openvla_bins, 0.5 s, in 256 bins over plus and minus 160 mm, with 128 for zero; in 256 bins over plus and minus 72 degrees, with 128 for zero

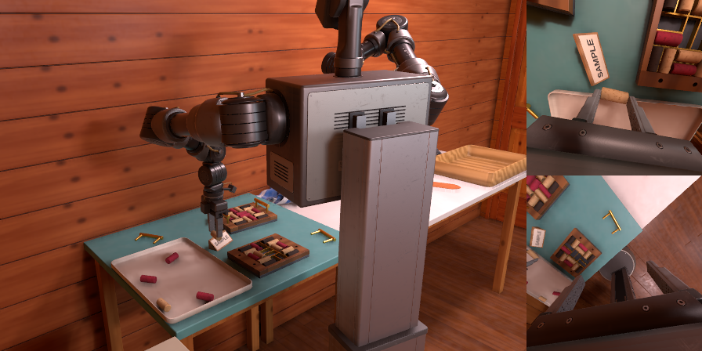R 226 -72 1518, 1 95 31, 99 -6 16, 110. L -165 191 1578, 2 95 32, 55 26 -80, 47. Base. Camera 766, -1 -95 -32

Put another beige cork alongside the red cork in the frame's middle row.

128 128 128 128 128 128 255 224 127 137 127 119 124 87 128 128 128
